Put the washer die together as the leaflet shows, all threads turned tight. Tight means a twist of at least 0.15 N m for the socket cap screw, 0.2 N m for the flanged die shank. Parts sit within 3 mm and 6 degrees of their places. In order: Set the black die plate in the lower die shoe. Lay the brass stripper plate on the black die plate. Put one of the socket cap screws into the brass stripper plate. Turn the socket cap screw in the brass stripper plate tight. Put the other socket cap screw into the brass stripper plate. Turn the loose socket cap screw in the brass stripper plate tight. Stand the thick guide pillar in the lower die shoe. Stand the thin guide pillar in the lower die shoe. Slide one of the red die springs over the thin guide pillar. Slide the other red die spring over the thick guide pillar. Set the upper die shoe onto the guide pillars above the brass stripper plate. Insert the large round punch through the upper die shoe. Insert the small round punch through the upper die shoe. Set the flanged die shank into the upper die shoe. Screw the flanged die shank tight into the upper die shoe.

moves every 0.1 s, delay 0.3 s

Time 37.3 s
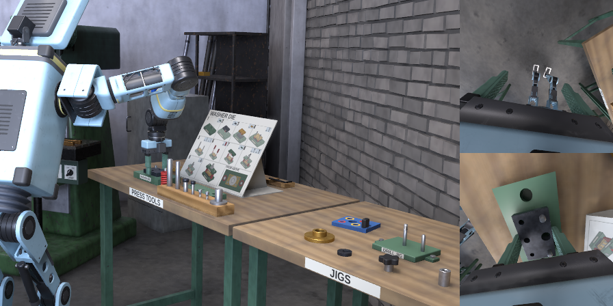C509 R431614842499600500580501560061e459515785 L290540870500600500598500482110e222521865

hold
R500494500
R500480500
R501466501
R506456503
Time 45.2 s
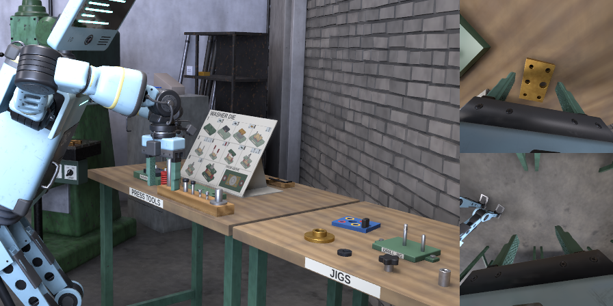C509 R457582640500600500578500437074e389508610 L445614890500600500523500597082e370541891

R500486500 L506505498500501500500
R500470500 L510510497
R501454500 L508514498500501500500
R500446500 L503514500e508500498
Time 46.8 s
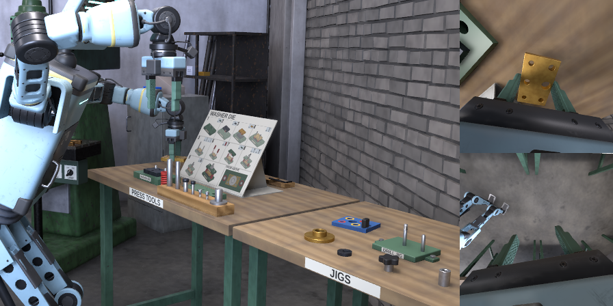C509 R457532640500600499578500437074e384490618 L447606886500600500529500596060e370539891

L481494446500522500500
L482495446499522500500
L483497450499520500500
L485500456499518500500e512498498
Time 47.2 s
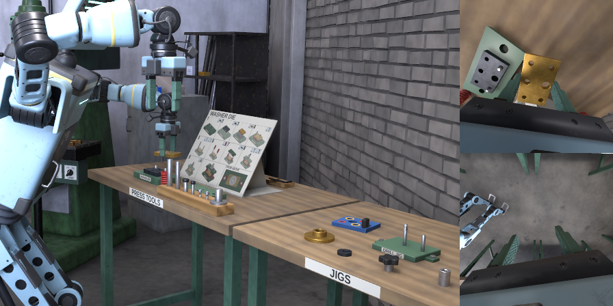C509 R457532640500600499578500437074e384490618 L440600867500600501554499584060e367539892

L489508470499513501500
L495513484500506501500
L498510494500502500500
hold
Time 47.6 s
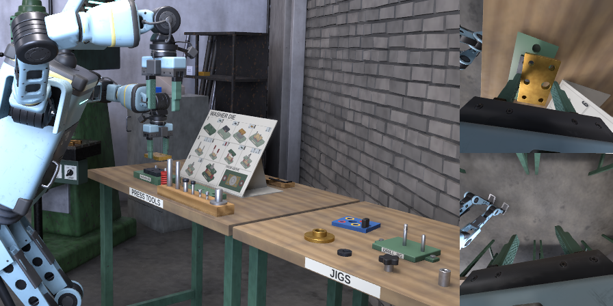C509 R457532640500600499578500437074e384490618 L432600846500600500577499564060e370539891

hold
hold
hold
hold
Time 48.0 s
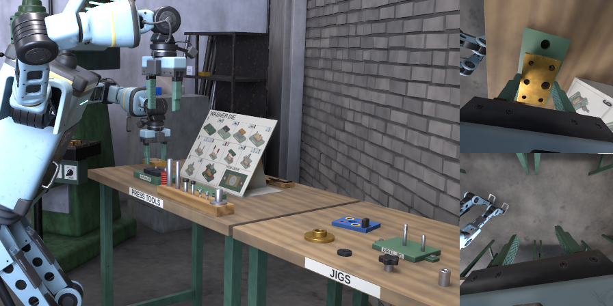C509 R457532640500600499578500437074e384490618 L431604842500600500580500560060e372539891

hold
L500499499
L501501499
L502502499
L503501499
L503501499500501500500
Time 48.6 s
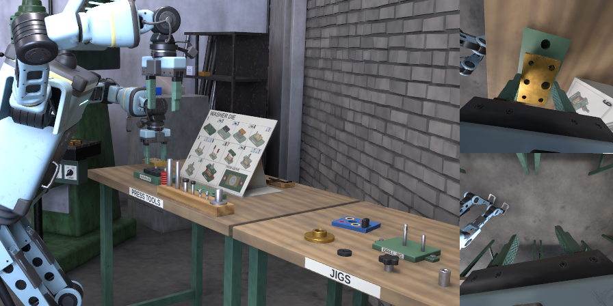C509 R457532640500600499578500437074e384490618 L431604842500600500580500560060e372539891

L503501499
L502502499
L501502499
L500503499
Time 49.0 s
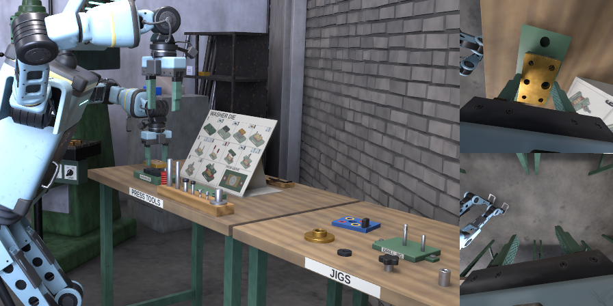C509 R457532640500600499578500437074e384490618 L433606841500600500581500559060e373540890

L499503500
L499503500
L500503500
L500503500
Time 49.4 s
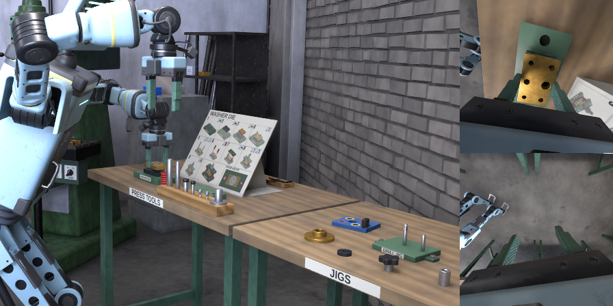C509 R457532640500600499578500437074e384490618 L433608841500600500581500559060e374540890

L500503500
hold
L500500499
hold
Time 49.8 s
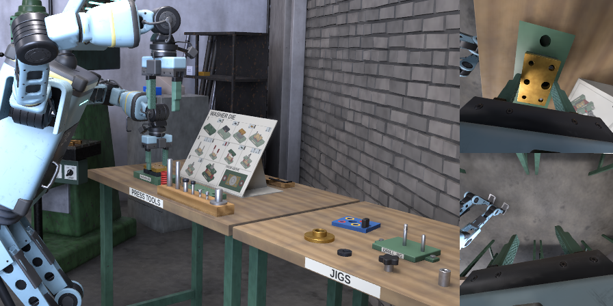C509 R457532640500600499578500437074e384490618 L433610841500600500581500559060e374541890

hold
hold
L500498500
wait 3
L500500500500500500514
L500501500
hold
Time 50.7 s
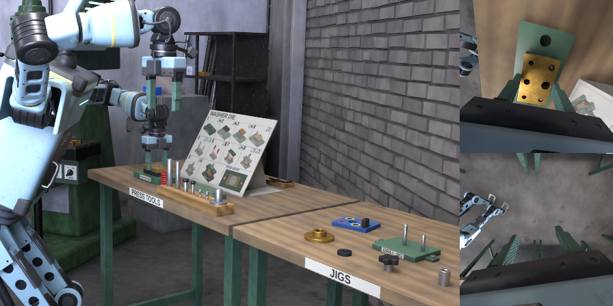C509 R457532640500600499578500437074e384490618 L433610841500600500581500559060e375541890

hold
hold
hold
L500494500
L500481499
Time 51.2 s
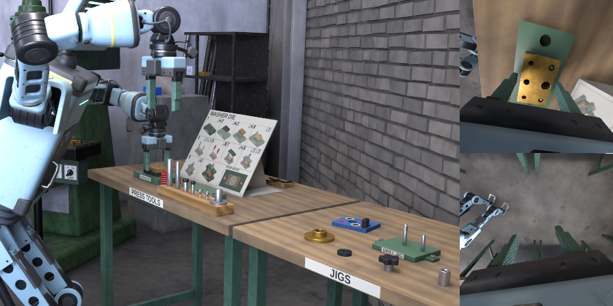C509 R457532640500600499578500437074e384490618 L433610841500600500581500559074e375541890

L505473494500499500500
L516475481500497500500
L528483468500496500460
L535492460500495500460
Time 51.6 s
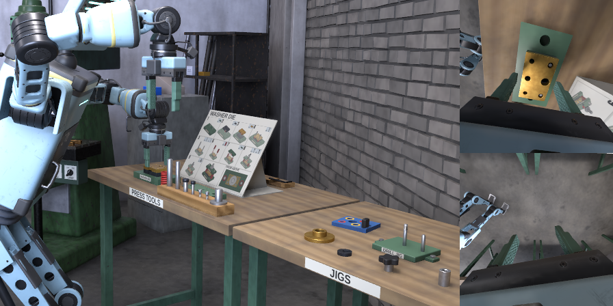C509 R457532640500600499578500437074e384490618 L433605841500600500581500559074e374540890

L537497457500494500461e554497473
L537499456500493500500e553497468
L535500456500494500500e549499465
L532500457500494500500e542501466
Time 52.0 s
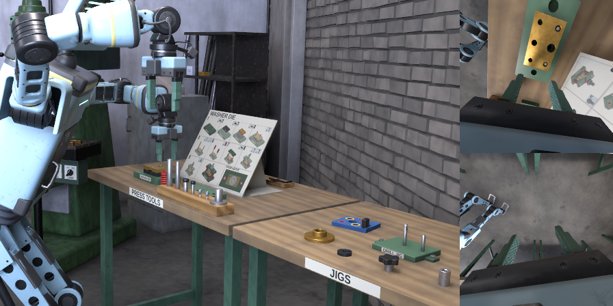C509 R457532640500600499578500437074e384490618 L446599826500600500576500564045e390539885

L530499457500494499500e538500464
L527499458500495499500
L524499458500495499500
L521500457500495500500
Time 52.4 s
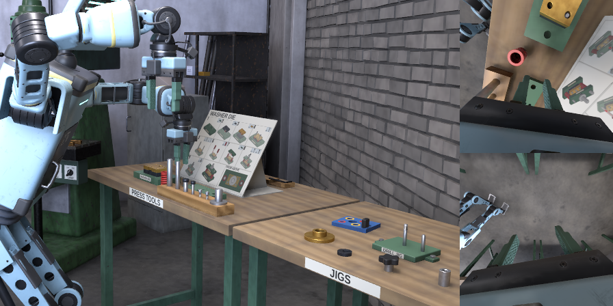C509 R457532640500600499578500437074e384490618 L460599807499600500570500572028e411538870

L520500455500495500500
L518500453500494499500
L516499451499494499500
L515499448499494499500
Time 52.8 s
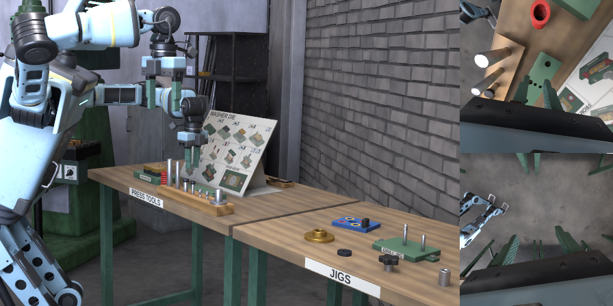C509 R457532640500600499578500437074e384490618 L470598789499600500564500577028e425539854

L513499444500494500500
L512500441500494500500
L512500443500494499500
L511501447500494499500
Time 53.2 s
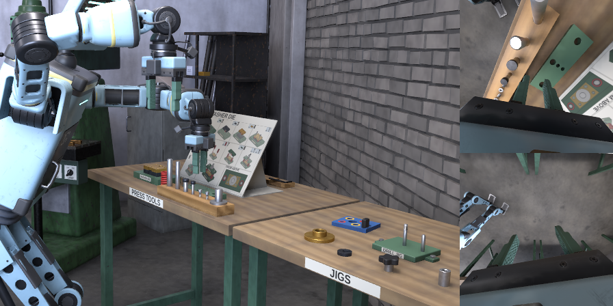C509 R457532640500600499578499437074e384490618 L477598766500600500557500582028e434540834

L509505455500495499500
L506513471
L503516486500499500500
L502510496
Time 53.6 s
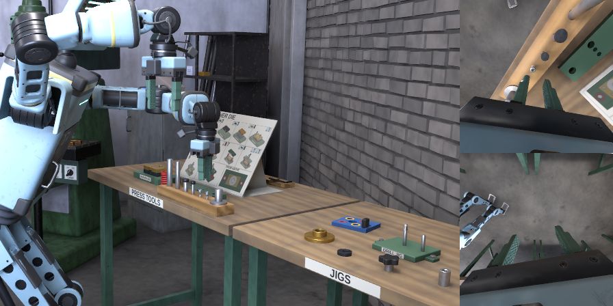C509 R457532640500600499578500437074e384490618 L482598742499600500549500587028e438541808

hold
hold
hold
hold
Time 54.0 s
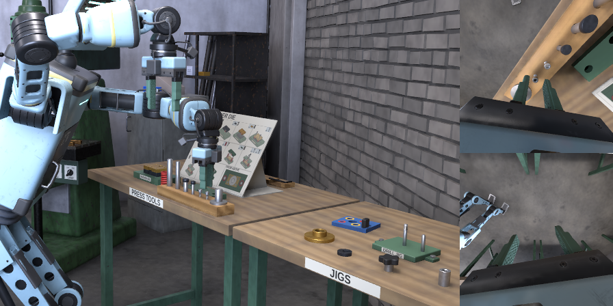C509 R457532640500600499578500437074e384490618 L483603736499600500547500588028e437543797

L501505498500500499500
L502510497
L501512497
L501510499
L500506500
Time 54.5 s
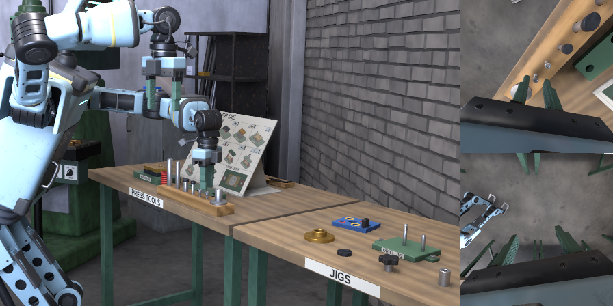C509 R457532640500600499578500437074e384490618 L484605736500600500548500588028e437544797

L500502500499500500472
hold
hold
L500500500
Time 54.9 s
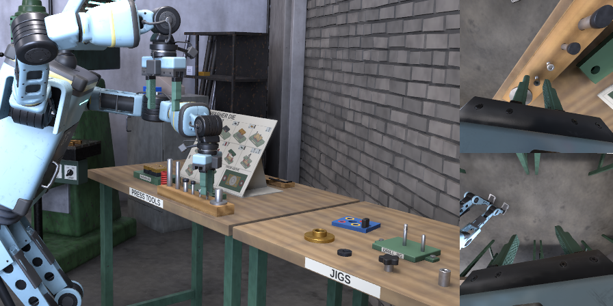C509 R457532640500600499578500437074e384490618 L484608735500600500548500588028e436546796

L500498500
L500486500
L500472502500499500500
L498463510500494500500
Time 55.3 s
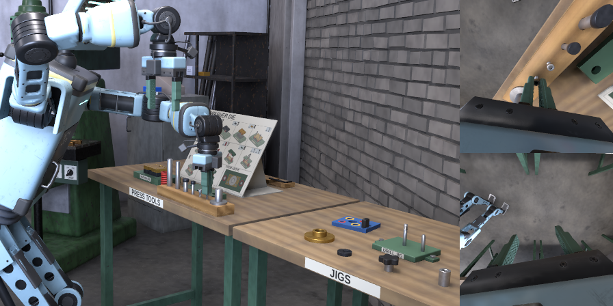C509 R457532640500600499578500437074e384490618 L484608735500600499548501588011e436546796

L494463522500487500500e504476529
L490474537500478500500
L486488549500470501500
L485496557500466501500
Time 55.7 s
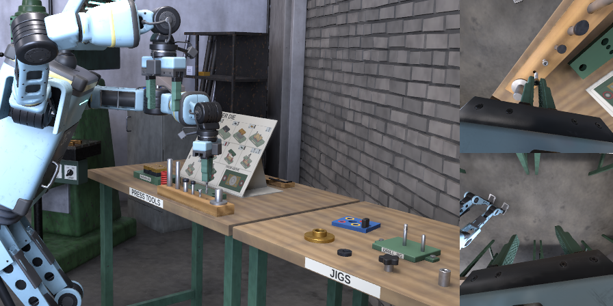C509 R457532640500600499578500437074e384490618 L483596738501600499542500591010e437541799

L484499559500464501500
L483500557500465501500
L483501555501466501500
L482501551501468501500
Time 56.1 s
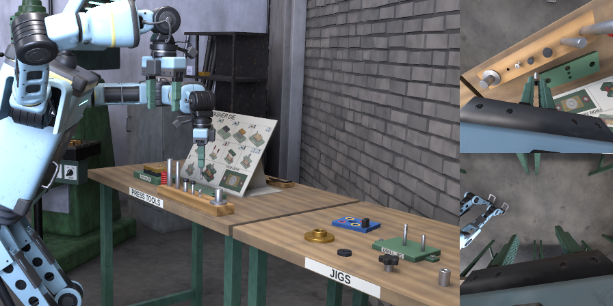C509 R457532640500600499578500437074e384490618 L478590760501600499498501600010e436535823

L481501548500469500500
L479500546500469500500
L478500545500470501500
L477500543500471501500e471497537
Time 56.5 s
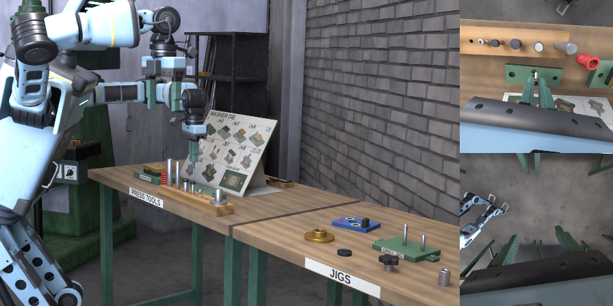C509 R457532640500600499578500437074e384490618 L470590783501600500451501587010e429535846

L475500543500470501500
L472500542500469500500
L469500543500468500500
L465499544500467501500
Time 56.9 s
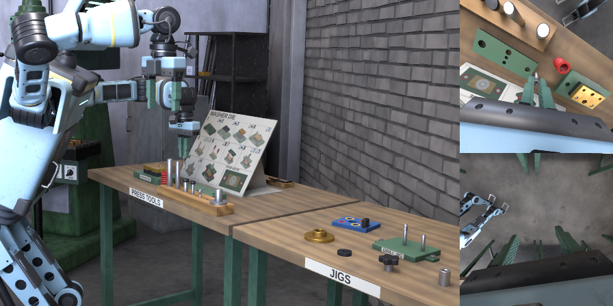C509 R457532640500600499578500437074e384490618 L460590802501600499417501556010e417535864

L462499544500466501500
L460500544501465501500
L460500544501465501500
L462501542500467501500
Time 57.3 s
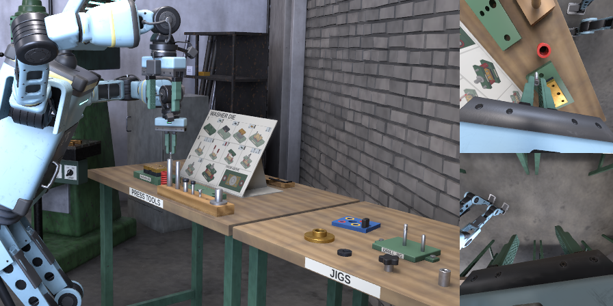C509 R457532640500600499578500437074e384490618 L446590821501600499401501510010e399535880

L466504538500470500500
L476511527500479500500
L487516515500488500500
L495512506500495501500
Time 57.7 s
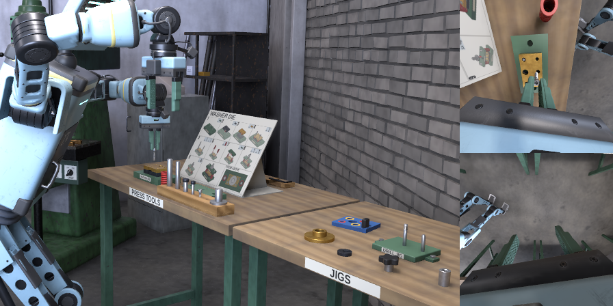C509 R457532640500600499578500437074e384490618 L429591840501600499408500460010e373537890

hold
hold
hold
hold
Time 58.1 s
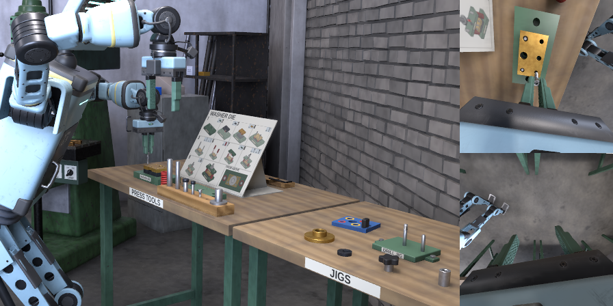C509 R457532640500600499578500437074e384490618 L424596846500600499416500446010e361538892

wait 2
L500501500
L501501500
L501502500
L500504500
L500506500
L500506500
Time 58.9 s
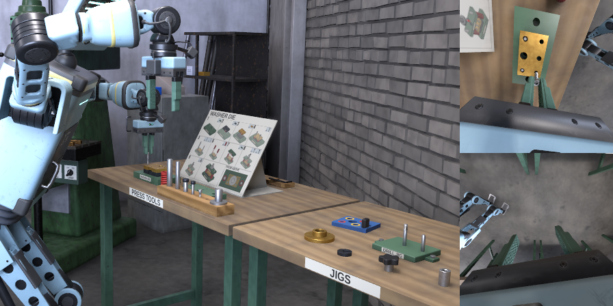C509 R457532640500600499578500437074e384490618 L424596846500600499416500446010e362538892

L500506500
L500505500
L500505500
L500506500
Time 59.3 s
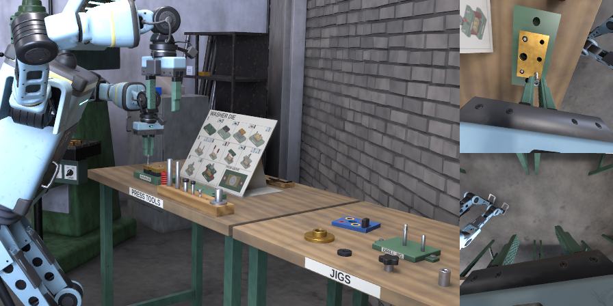C509 R457532640500600499578500437074e384490618 L424598846500600499416500446010e362539892

L500506500
L500506500
L500505500
L500505500
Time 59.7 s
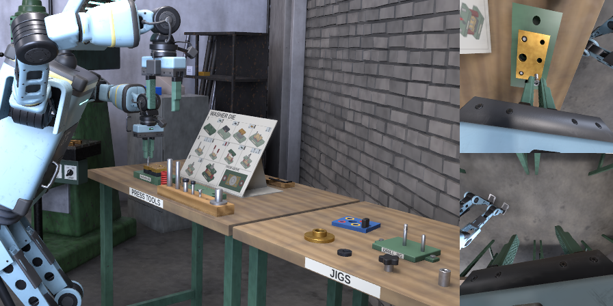C509 R457532640500600499578500437074e384490618 L424601846500600499416500446010e362539892

L500506500
L500506500
L500506500
L500505500
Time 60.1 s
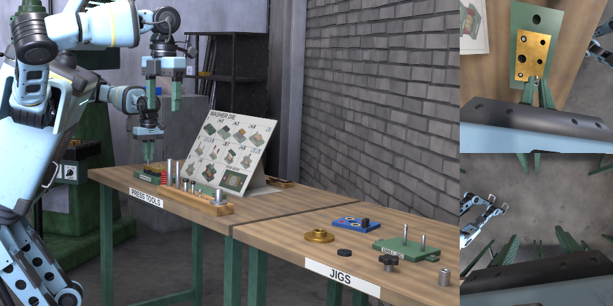C509 R457532640500600499578500437074e384490618 L424603846500600499416500446010e362539892

L500504500
hold
hold
hold
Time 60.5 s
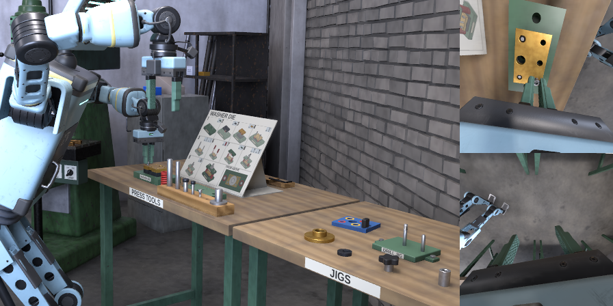C509 R457532640500600499578500437074e384490618 L424605846500600499416500446010e363540892

L500502500500524500500
L500502500500549500500
L500502500500559500500
L500502500500559500500
L500502500500559500500
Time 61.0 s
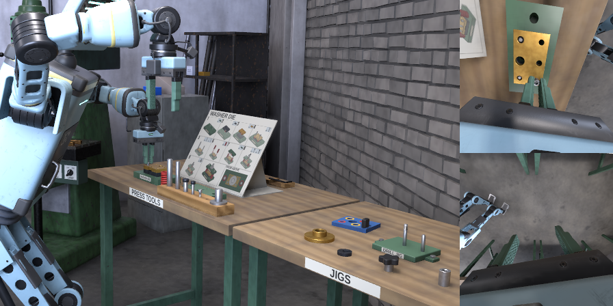C509 R457532640500600499578500437074e384490618 L424605846500600499409500458010e363540892

L500502500500560500500
L500502500500561500500
L501502500499560500500e500498501
L501502500499560500500
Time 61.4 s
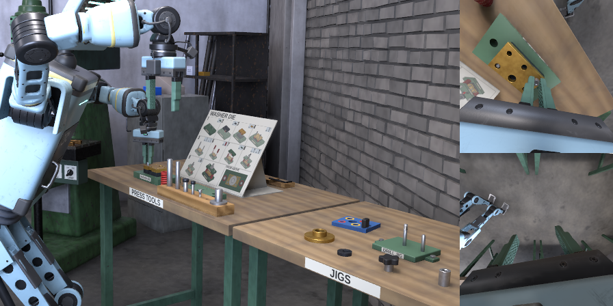C509 R457532640500600499578500437074e384490618 L424606846500600500409500542010e363540892

L501502500500559500500
L501502500500559500500
L501502500499560500500
L501502500499561500500
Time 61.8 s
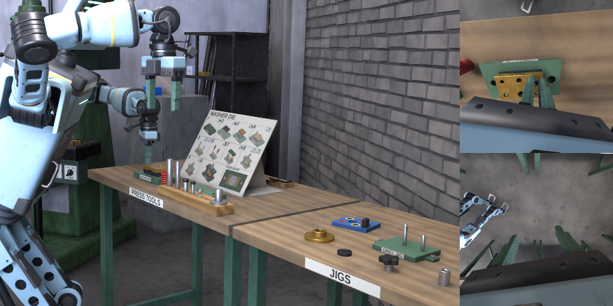C509 R457532640500600499578499437074e384490618 L424606846500600500477500597010e363540892

L501502500499561500500
L501502500499560500500
L501502499499559500500e502498501
L501502499500560500500
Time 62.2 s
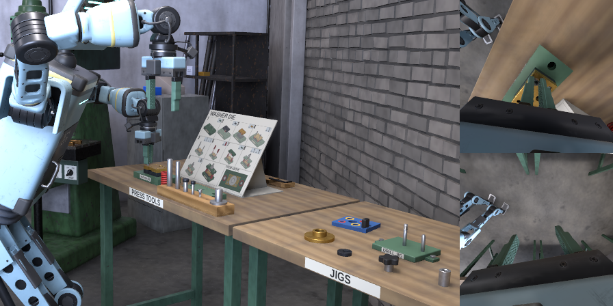C509 R457532640500600499578500437074e384490618 L424606846500600500560500580010e363540892

L501502499499561500500
L501502499499561500500
L501501499499561500500
L501501499500560500500
